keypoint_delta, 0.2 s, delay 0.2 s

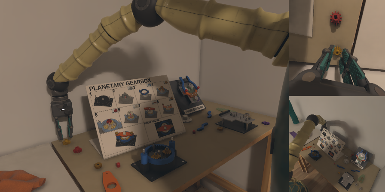R -362 379 827, 0 100 1, -89 0 -45, 26. Base. Camera 431, -1 26 97, 100 3 0

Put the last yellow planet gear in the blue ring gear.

R500519500 B500500500
